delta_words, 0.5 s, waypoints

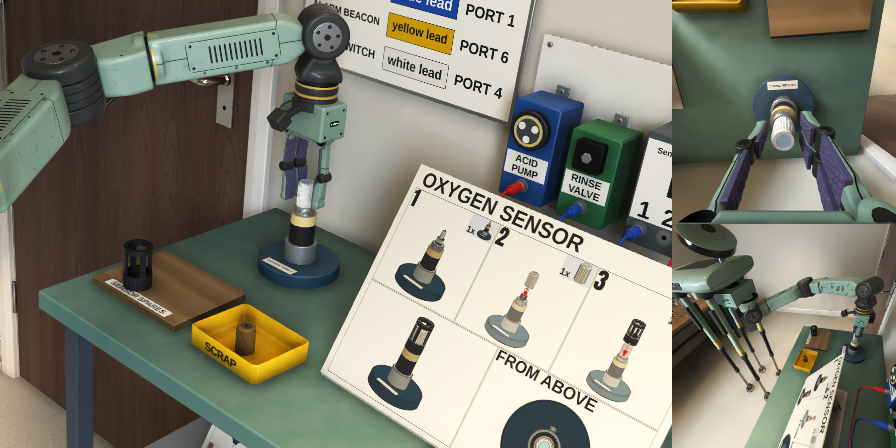R 13 552 1328, 0 100 0, -72 0 69, 40. Base. Camera 688, 4 41 91, 99 -11 0

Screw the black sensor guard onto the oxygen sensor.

R left 28 up 51 near 15 ccw 23 open 20 B500500500
